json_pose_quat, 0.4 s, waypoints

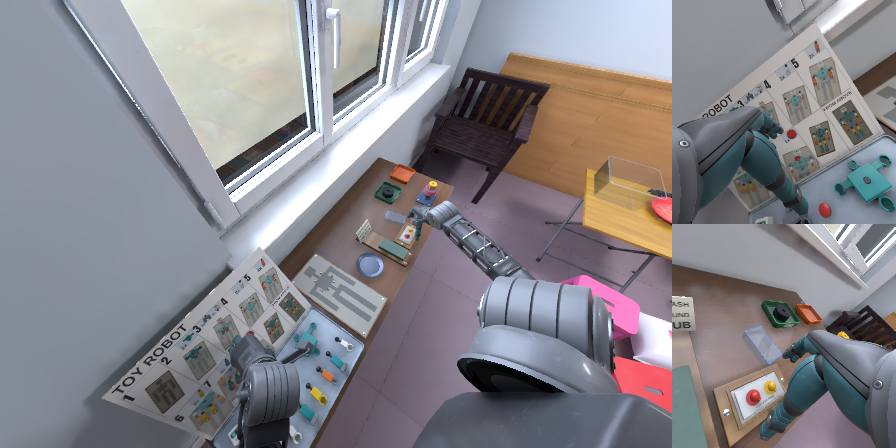R 250 -695 63, -1 1 -100, 58 -81 -1, 96, tips 15 -12 123, 24 102 125, 6 105 125, -10 40 66. L 389 -17 179, 0 0 -100, -100 0 0, 96, tips 15 12 123, 21 -106 124, 4 -106 125, -13 -107 122. Base. Camera 202 -61 812, 34 -49 -80, -82 -57 0
{"right": {"position": [0.250, -0.695, 0.063], "rotation": [0.004, -0.952, -0.306, 0.003], "gripper": 0.096, "thumb": [0.015, -0.012, 0.123], "index": [0.024, 0.102, 0.125], "middle": [0.006, 0.105, 0.125], "ring": [-0.010, 0.040, 0.066]}, "left": {"position": [0.389, -0.017, 0.179], "rotation": [0.000, 0.707, -0.707, 0.000], "gripper": 0.096, "thumb": [0.015, 0.012, 0.123], "index": [0.021, -0.106, 0.124], "middle": [0.004, -0.106, 0.125], "ring": [-0.013, -0.107, 0.122]}, "base": [0.000, 0.000, 0.000]}

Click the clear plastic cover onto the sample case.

{"right": {"position": [0.267, -0.701, 0.063], "rotation": [0.004, -0.963, -0.268, 0.003], "gripper": 0.070, "thumb": [0.015, 0.006, 0.124], "index": [0.024, 0.092, 0.125], "middle": [0.006, 0.087, 0.125], "ring": [-0.010, 0.040, 0.065]}}
